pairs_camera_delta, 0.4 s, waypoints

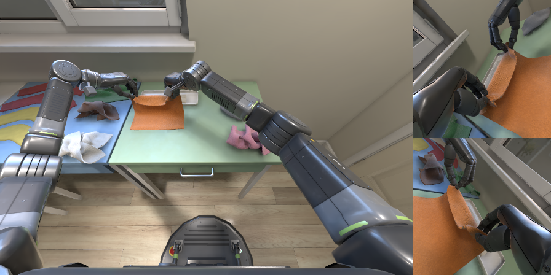R -149 -186 644, -21 39 90, -67 -72 15, 2, tips 19 43 123, 20 60 126, 4 60 125, -13 54 121, -28 56 110. L -324 -186 644, 20 39 90, -68 72 -15, 0, tips 14 -42 122, 21 -57 125, 4 -56 124, -13 -52 122, -28 -55 109. Base. Head 0 48. Camera 1290, 0 -58 -82

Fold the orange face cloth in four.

R: position x=+1 y=+24 z=+5 rotation rx=-4.6 ry=+3.6 rz=-2.7 grip=-2 thumb thumb_x=-2 thumb_y=+11 thumb_z=-4 index index_x=+0 index_y=-10 index_z=-3 middle middle_x=+0 middle_y=-5 middle_z=-2 ring ring_x=+0 ring_y=+0 ring_z=+0 little little_x=+0 little_y=+0 little_z=+0 | L: position x=+0 y=+25 z=+4 rotation rx=-4.0 ry=-3.5 rz=+2.5 thumb thumb_x=+2 thumb_y=-10 thumb_z=-4 index index_x=+0 index_y=+7 index_z=-3 middle middle_x=+0 middle_y=+3 middle_z=-1 ring ring_x=+0 ring_y=+0 ring_z=+0 | base forward=+0 left=+0 turn_left=+0.0 | head pan=+0.1 tilt=+0.0
